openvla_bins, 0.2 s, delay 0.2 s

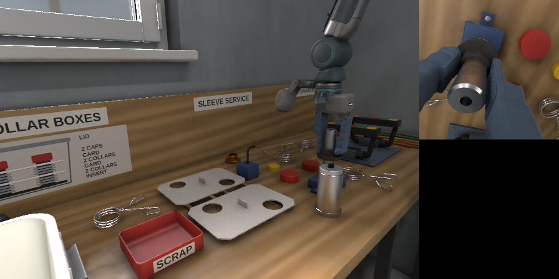R 315 23 677, 4 97 25, -60 -18 78, 36. Camera 1099, -4 -97 -25

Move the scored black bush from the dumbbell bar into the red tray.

127 102 121 128 128 128 1
